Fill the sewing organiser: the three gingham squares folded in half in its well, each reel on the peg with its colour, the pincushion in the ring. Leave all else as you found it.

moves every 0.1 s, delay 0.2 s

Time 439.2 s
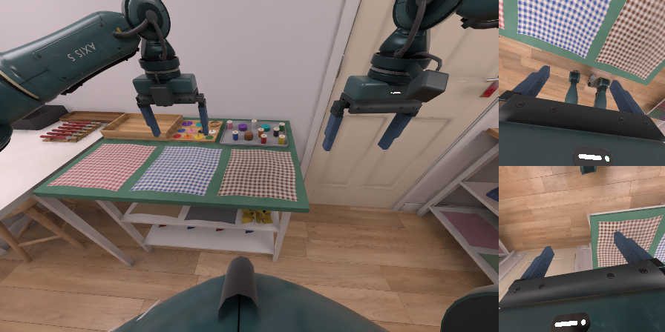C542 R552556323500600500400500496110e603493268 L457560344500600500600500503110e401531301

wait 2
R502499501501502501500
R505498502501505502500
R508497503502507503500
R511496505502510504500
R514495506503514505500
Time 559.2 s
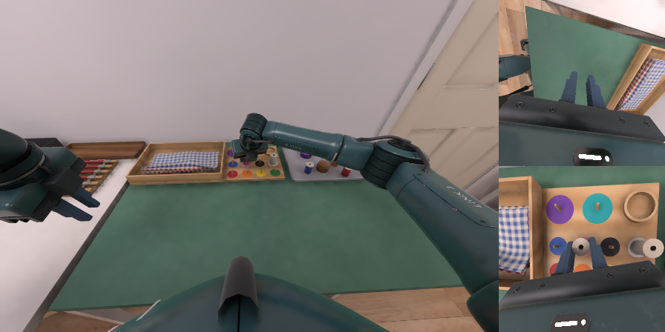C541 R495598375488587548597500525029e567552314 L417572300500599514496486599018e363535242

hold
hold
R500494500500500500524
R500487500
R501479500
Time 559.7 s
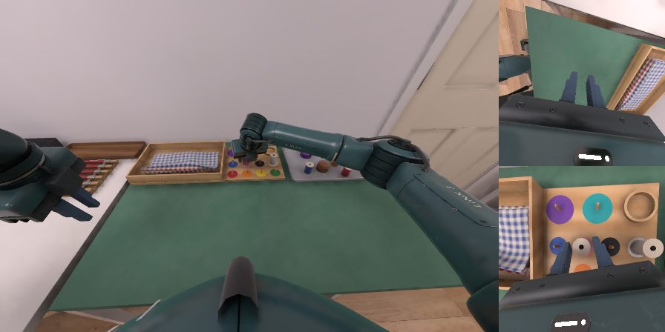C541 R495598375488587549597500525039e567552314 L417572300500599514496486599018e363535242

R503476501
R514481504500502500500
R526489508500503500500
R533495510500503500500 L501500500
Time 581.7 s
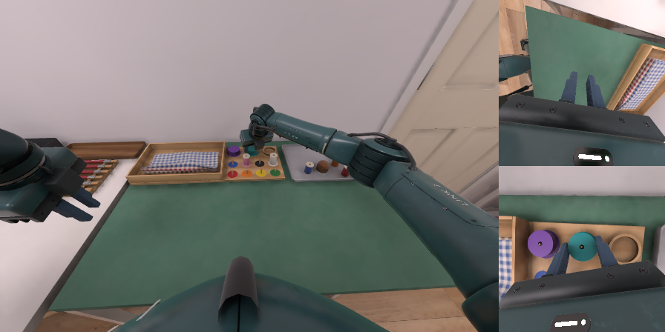C541 R501600394485587548595500530047e561551315 L417572300500599514496486599018e363535242

R500500500500500500507
hold
hold
hold
hold
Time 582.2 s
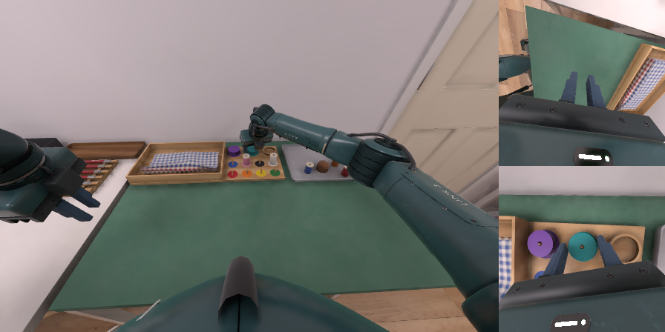C541 R501600394485587548595500530054e561551315 L417572300500599514496486599018e363535242

hold
R500494500500500500497
R500486500
R500477500500500500497
R502473499
R510475494500501500497
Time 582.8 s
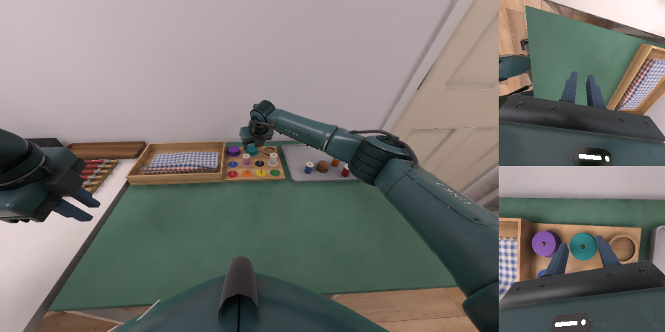C541 R501596394485587548595500530048e561550315 L417572300500599514496486599018e363535242

R521482489500503500500
R529490485500504500497 L500500500
R532498483500505500500
R534501482500505500500
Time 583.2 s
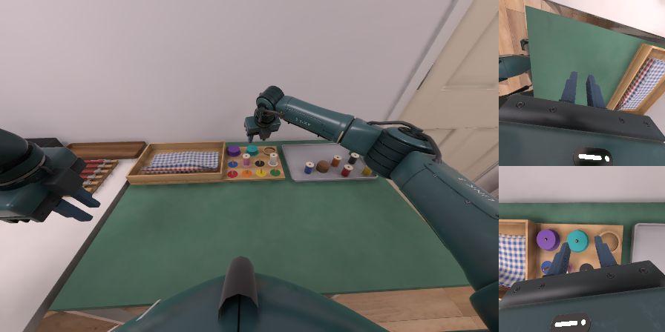C541 R507586391486586548596500527042e567545315 L417572300500599514496486599018e363535242

R535502481499505500500
R534501481499505500500
R534500482499505500500
R534501482500505500500
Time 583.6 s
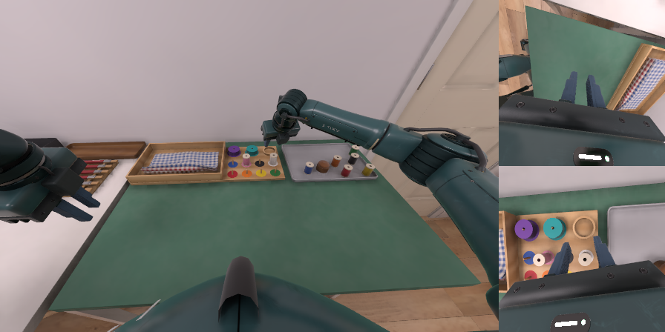C541 R522586382490586549598500520042e583546310 L417572300500599514496486599018e363535242

R534502482500504500500
R534504483499505500500
R534506483499505500500
R530508484500504500500
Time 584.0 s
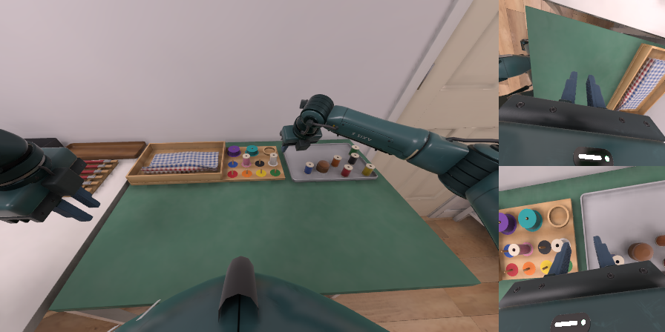C541 R537587374494586550599500513042e597547303 L417572300500599514496486599018e363535242

R527507486500504500500e520499482
R521505490499504500500e515498486
R514504493e510499490
R507503496500501500500e506499494
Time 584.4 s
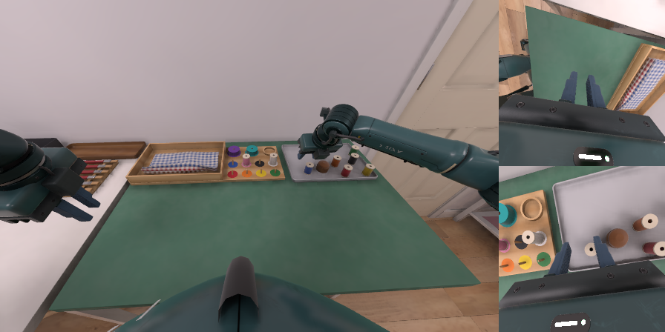C541 R550590368497586550600500506042e608547294 L417572300500599515496485599018e363535242

hold
hold
hold
R501503500
R501507500
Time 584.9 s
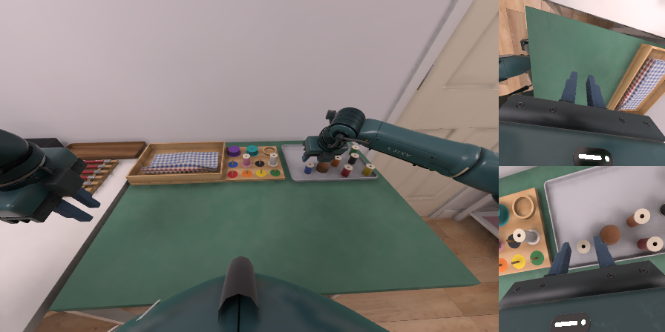C541 R553591366498586550600500504042e611547291 L417572300500599514496486599018e363535242

R500511500
R500514501
R500515501
R500514500
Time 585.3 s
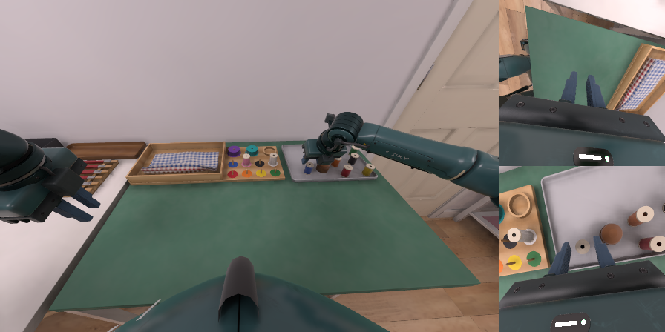C541 R553594366498586550600500504042e611548291 L417572300500599515496485599018e363535242

R500511500
R500508500
R500505500
hold
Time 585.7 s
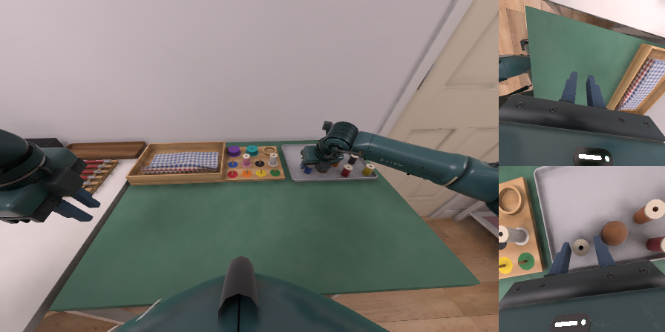C541 R553600367498586550600500504042e611550290 L417572300500599515496485599018e363535242

hold
hold
R500500500500500500497
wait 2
R500500500500500500497
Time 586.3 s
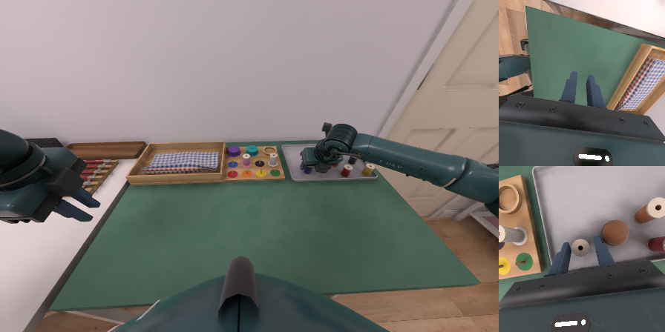C541 R553601366498586550600500504042e611551290 L417572300500599514496485599018e363535242

hold
R500500500500500500497
hold
R500500500500500500497
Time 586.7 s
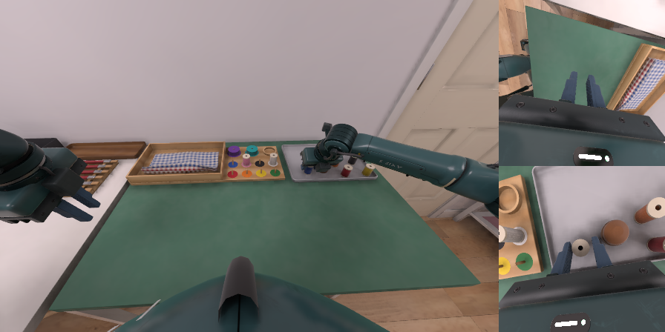C541 R553601366498586550600500504036e611551290 L417572300500599514496486599018e363535242

hold
R500500500500500500497
hold
R500500500500500500497
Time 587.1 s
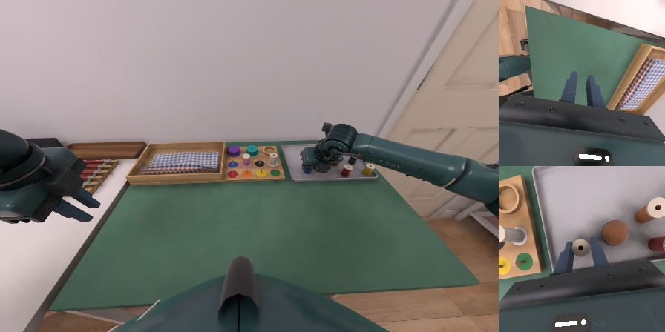C541 R553601366498586550600500504030e611551290 L417572300500599514496486599018e363535242

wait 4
R500493500500500500497
R500486500
R500479500
R500474500
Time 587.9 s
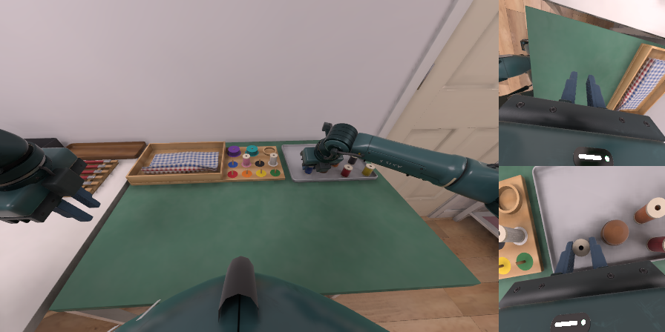C541 R553599366498586550600500504027e611550290 L417572300500599514496486599018e363535242

R496470501
R490471502
R479482503
R469494504
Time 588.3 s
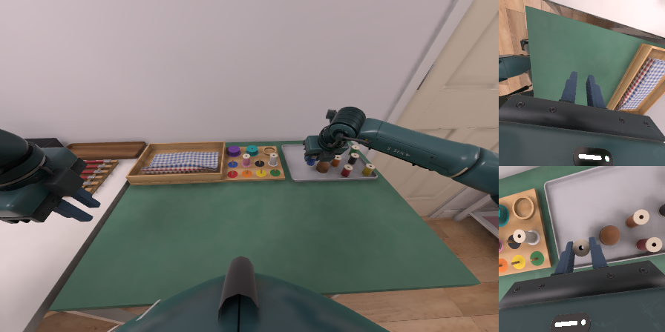C541 R552588367498586550600500504027e611547291 L417572300500599514496485599018e363535242

R464500504500499500500e476498521
R464500505
R464500504
R464500504
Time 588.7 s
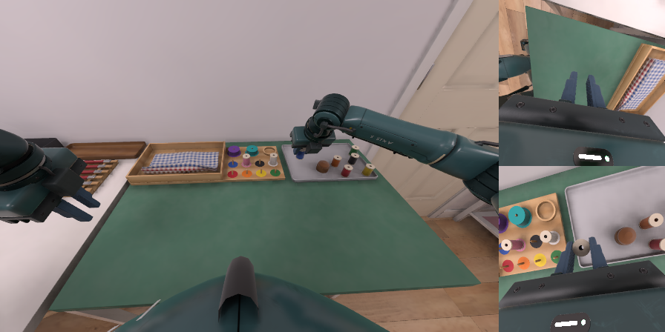C541 R540584368498587550600500505027e603545299 L417572300499599514496486599018e363535242

R465501504
R464501504500499500500
R464500504
R465500504
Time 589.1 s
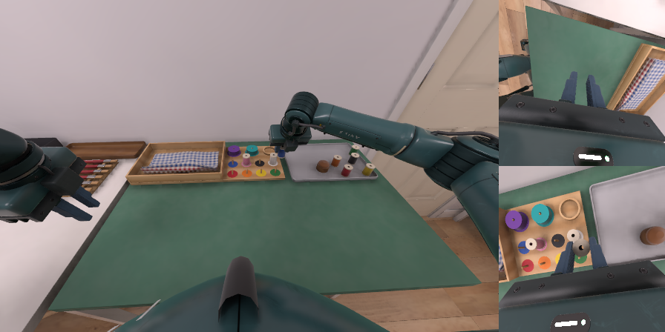C541 R524584370497587550600500505027e590545307 L417571300499599514496486599018e363535242

R464500504501499500500
R464500505
R464500505
R465500504
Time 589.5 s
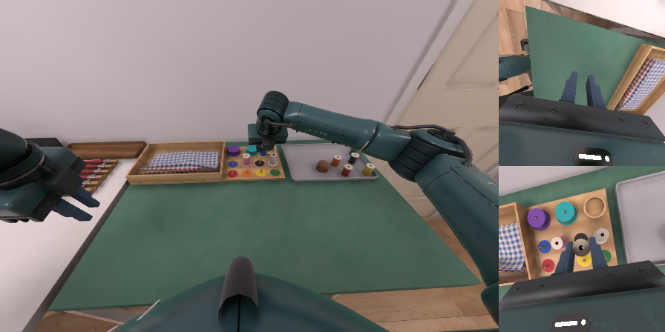C541 R508584372497587550600500506027e577545313 L417571300499599514496486599018e363535242

R464500504
R466501504500499500500
R470505503
R477510503
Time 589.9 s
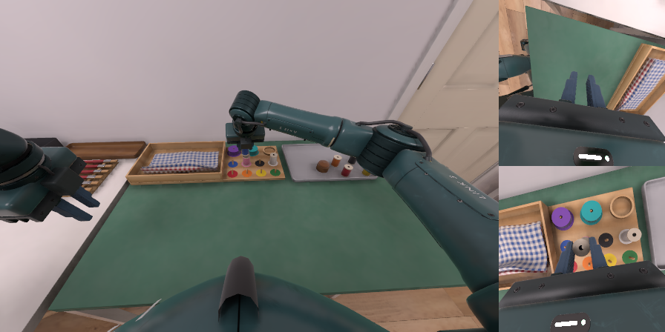C541 R492584374497587550600500507027e561544316 L417571300499599514496486599018e363535242

R488514502
R497513500
R500508499
hold
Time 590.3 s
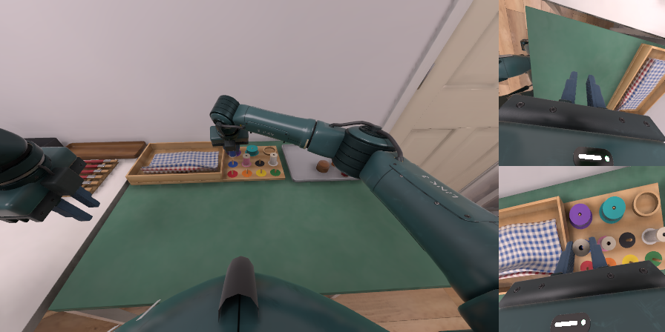C541 R482588376497587549600500507027e551546316 L417571300500599514496486599018e363535242

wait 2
R500500500
R499501500
R499502500
R499503500
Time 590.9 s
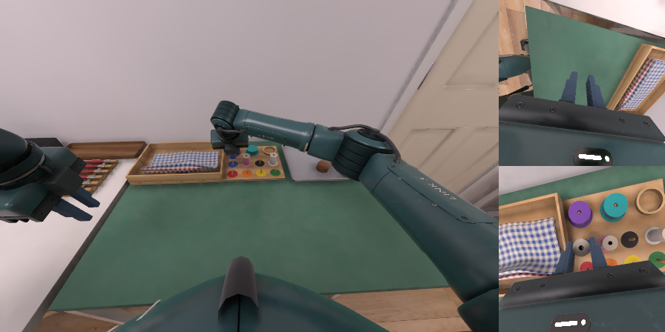C541 R482590375496587550600500508027e551547315 L417571300500599514496486599018e363535242

R500504500
R500505499
R500505500
R500505500
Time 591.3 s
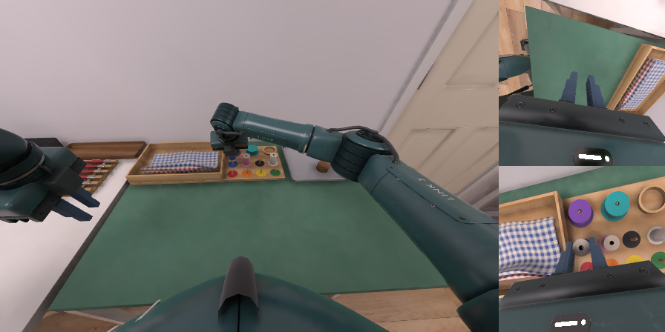C541 R482592375496587550600500508027e551547315 L417571300500599514496486599018e363535242

R500505500
R500505500
R500505500
R500506500
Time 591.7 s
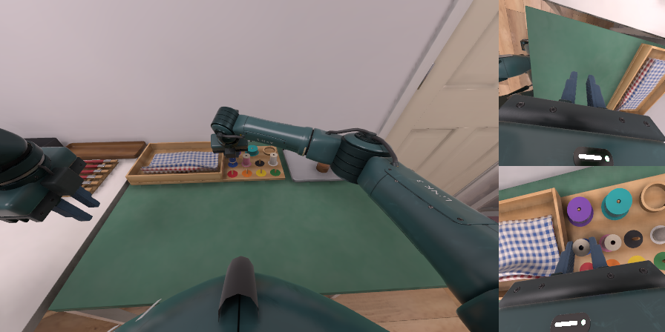C541 R482594375496587550600500508027e551548315 L417571300500599514496486599018e363535242

R500505500
R500504500
R500503500
R500503500
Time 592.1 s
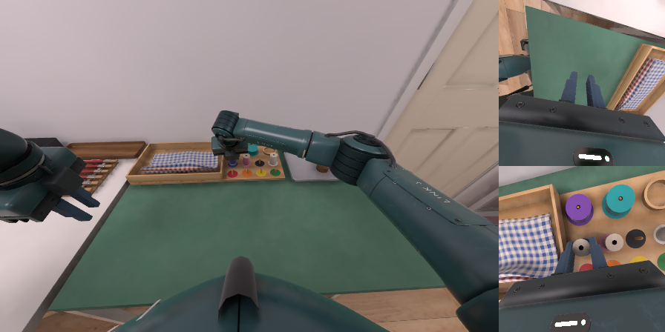C541 R482596375496587550600500508027e551550315 L417571300500599514496486599018e363535242

hold
hold
hold
R500500500500500500507
hold
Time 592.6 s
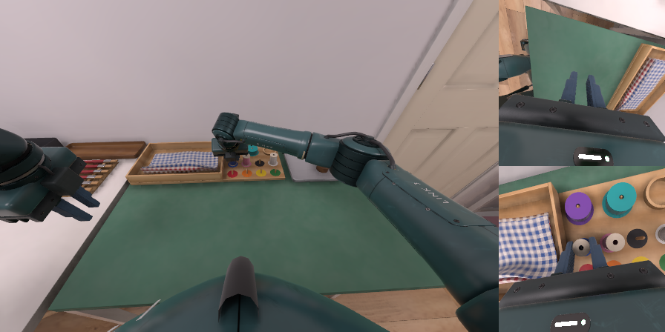C541 R482598375496587550600500508027e551550315 L417571300500599514496486599018e363535242

hold
hold
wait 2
R500494500
R500486500
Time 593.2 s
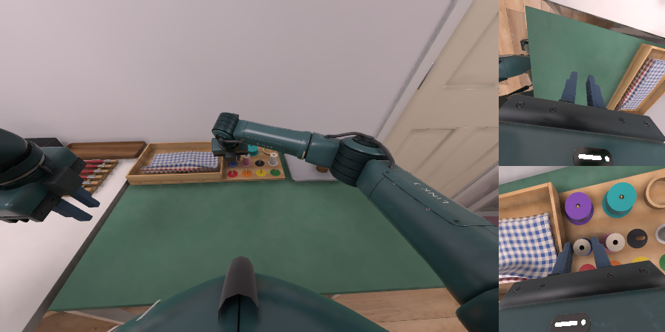C541 R482598375496587550600500508034e551550315 L417571300500599514496486599018e363535242

R502479500
R506476500
R518483501
R531492501
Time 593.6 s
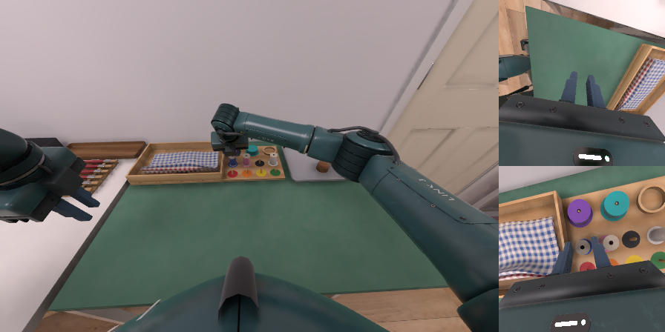C541 R483591375496587550600500508034e551548315 L417571300500599514496486599018e363535242

R537498501500501500500
R537500501
R537500501
R537500502
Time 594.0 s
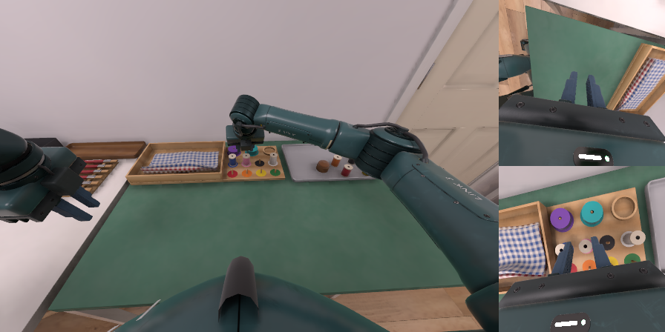C541 R496587376497586550600500507034e563546315 L417571300500599514496486599018e363535242

R537500502499501500500
R537500501
R537500501500501500500
R537500502e528496489
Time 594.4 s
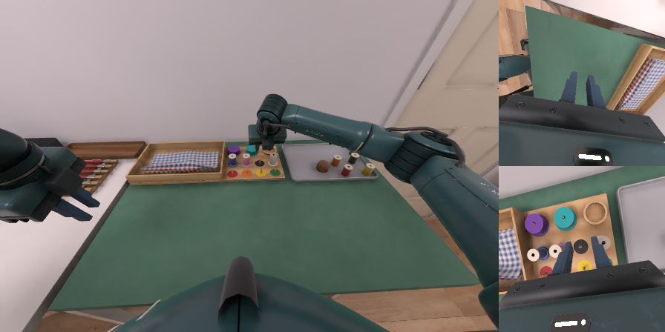C541 R513587376497587550600500506034e577546312 L417571300500599514496486599018e363535242

R537500502
R537499501
R537500501499501500500
R537500502
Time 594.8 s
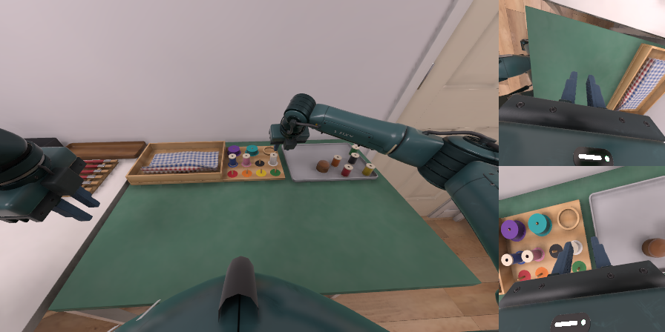C541 R529587377497586550600500506034e590545307 L417571300500599515496485599018e363535242

R537500502
R537501501
R537502501
R536503502
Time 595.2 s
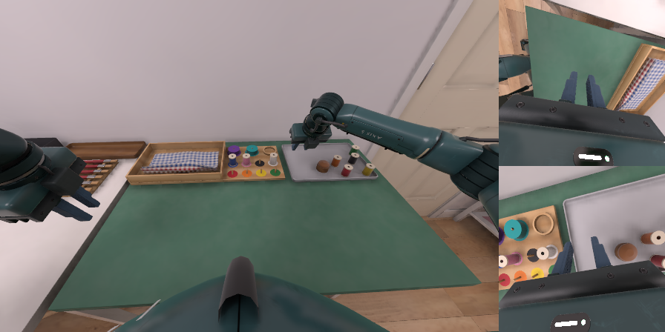C541 R546586377498587550600500505034e601545300 L417571300500599514496486599018e363535242

R537503502
R537502501
R537502501
R537503502
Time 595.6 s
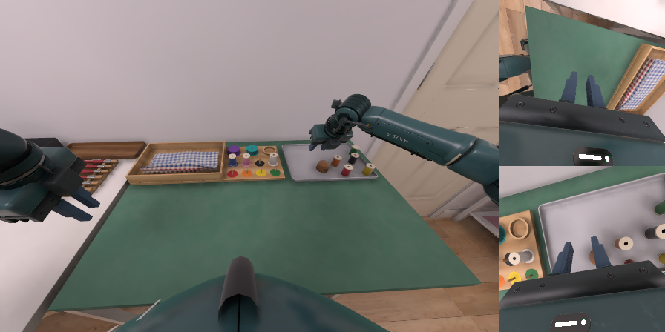C541 R562588378498587550600500505034e609546293 L417571300500599514496486599018e363535242

R537503502
R538502502
R537502501
R537503501e509496488
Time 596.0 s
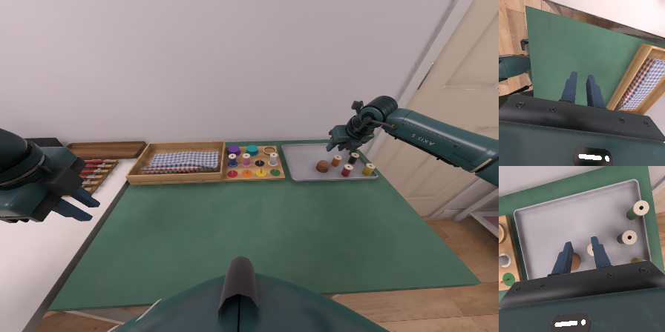C541 R579589379498587550600500505034e615546287 L417571300500599514496486599018e363535242

R534503502
R530502502
R522502501
R516501500
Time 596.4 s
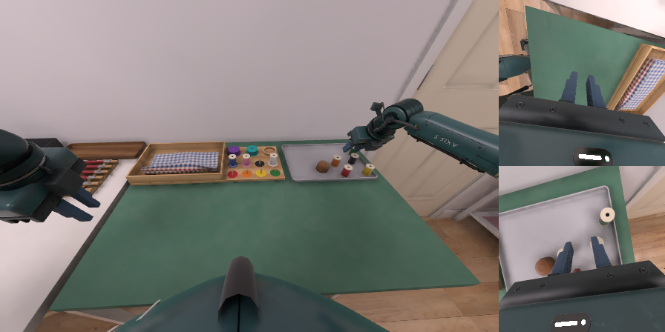C541 R594590379498587550600500505034e619545281 L417572300500599515496485599018e363535242

R508500500
hold
hold
R500503500500500500508
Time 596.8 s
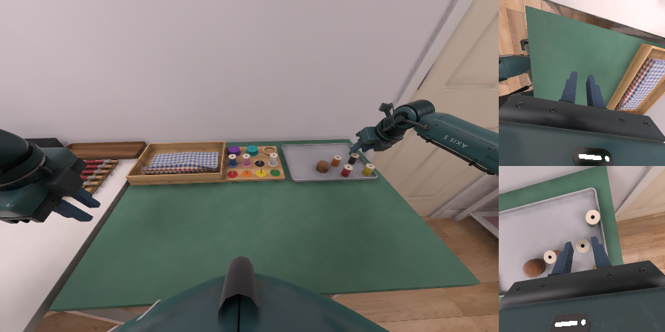C541 R600590379498587550600500505034e620545280 L417572300500599514496486599018e363535242

R500507501
R500511501
R500514500
R500516500
R500515501
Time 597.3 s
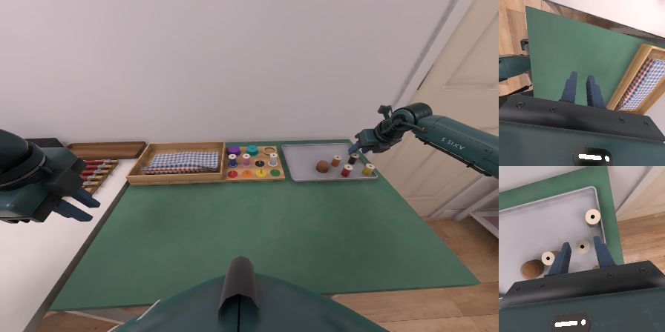C541 R600593380498587550600500505042e620546280 L417572300500599514496486599018e363535242

R499512501
R499509500
hold
hold
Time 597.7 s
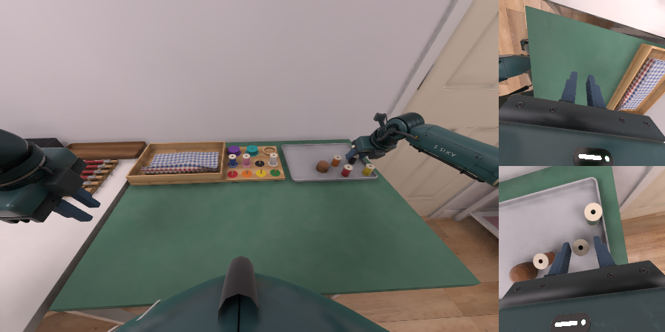C541 R600599380498587550600500505042e619548280 L417572300500599514496485599018e363535242

hold
R500500500500500500497
hold
R500500500500500500497
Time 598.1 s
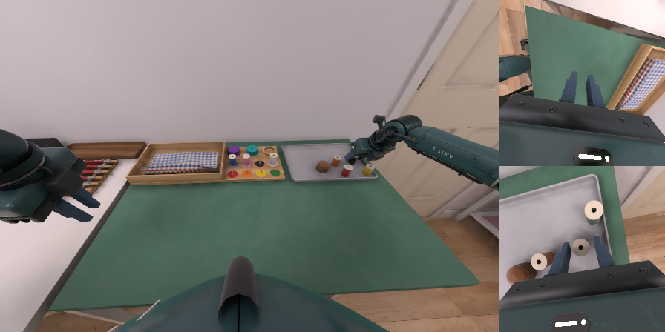C541 R600600380498587550600500505042e619548280 L417572300500599514496485599018e363535242

hold
R500500500500500500497
hold
R500500500500500500497
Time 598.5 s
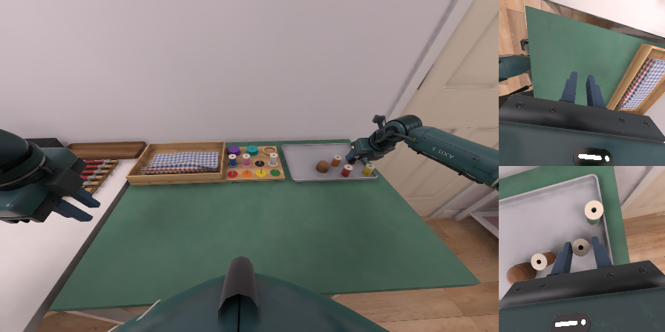C541 R600600380498587550600500505033e619548280 L417572300500599514496486599018e363535242

hold
R500500500500500500497
hold
R500500500500500500497
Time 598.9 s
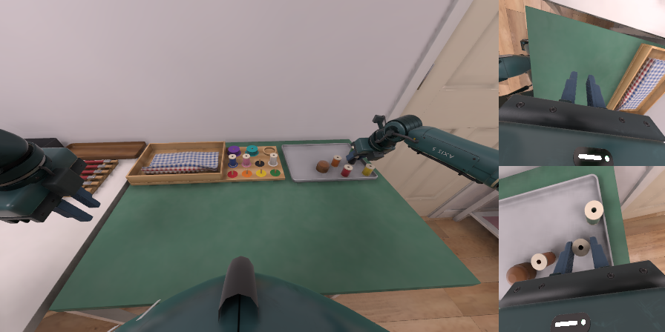C541 R600600380498587550600500505027e619548280 L417572300500599514496486599018e363535242

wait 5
R500493500
R501484500
R500473500
R497468500
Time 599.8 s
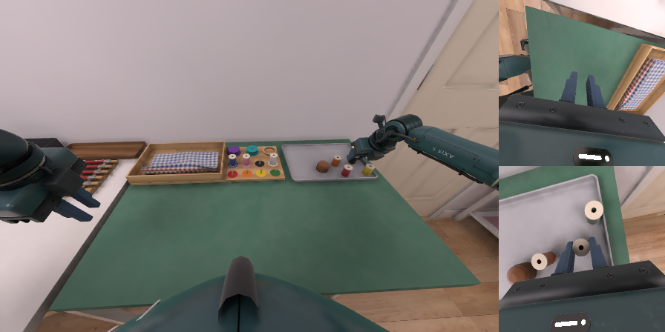C541 R600599380498587550600500505027e619548280 L417572300500599514496486599018e363535242

R488470500
R477477499
R465488499500499500500
R458496499
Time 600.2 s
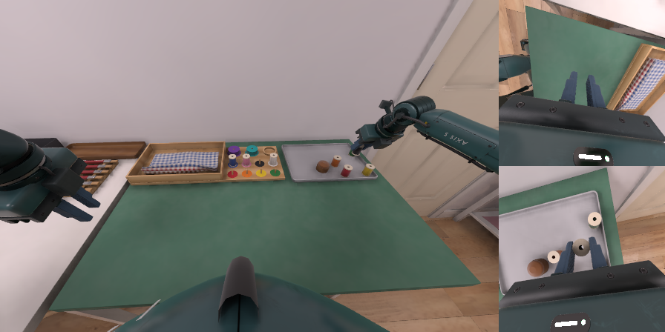C541 R598587380498587550600500505027e619544280 L417572300500599515496485599018e363535242

R457500499500499500500e490499514
R456500498e488498516
R455500498500499500500e487499516
R456501498500498500500
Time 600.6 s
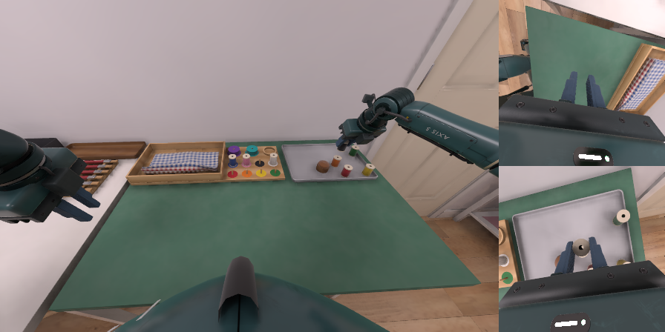C541 R581584379497586550600500506027e616544285 L417572300499599514496486599018e363535242

R455501498
R457500498500499500500
R456500498500498500500
R456501498
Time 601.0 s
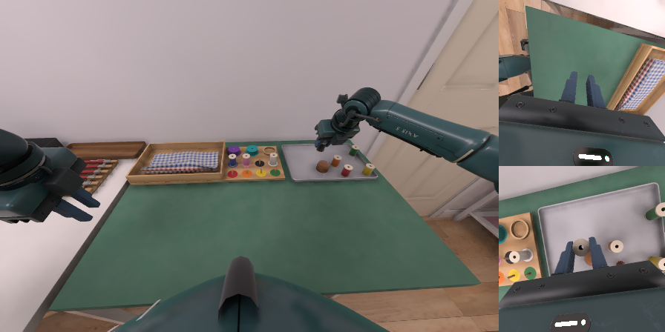C541 R561584378496587550600500508027e609544293 L417572300499599514496486599018e363535242

R455501498500499500500
R456500498
R457500498500499500500
R456500498500498500500
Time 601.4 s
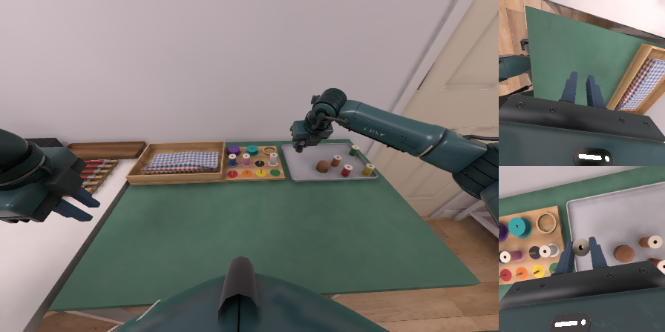C541 R541584377495587550600500510027e599545301 L417572300499599514496486599018e363535242

R456500498
R457501498501499500500e470496514
R462504499e473497511
R469508499500499501500e477502508
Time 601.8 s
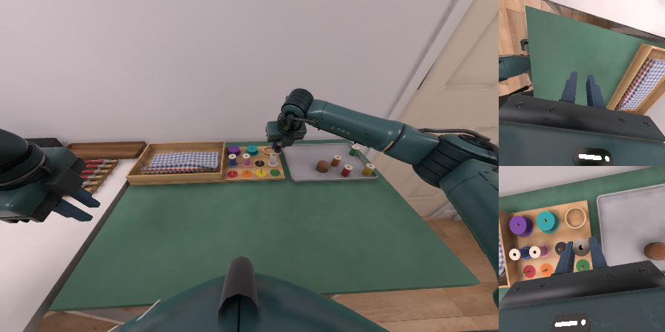C541 R522584377495587549599500511027e586545309 L417572300499599514496486599018e363535242

R482513499e486507504
R494515500
R500510500
hold
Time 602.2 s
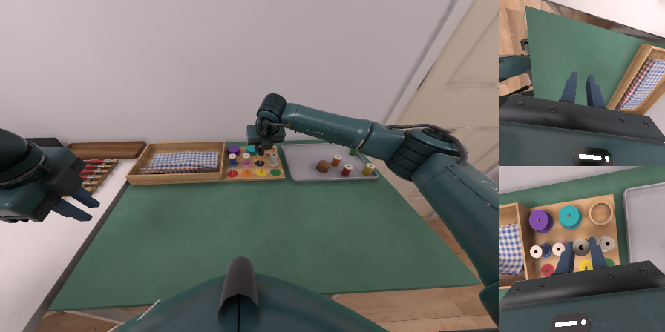C541 R508588376494587549599500513027e577545312 L417571300500599514496486599018e363535242

R500500500
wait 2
R500501500
R500502500
R500503500
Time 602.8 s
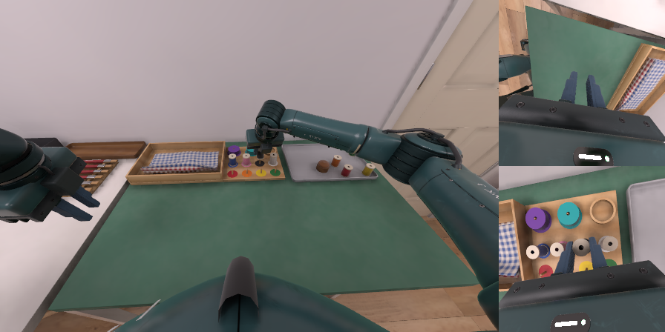C541 R508590376493587549599500513027e576547312 L417571300500599514496486599018e363535242

R500504500
R500504500
R500505500
R500505500
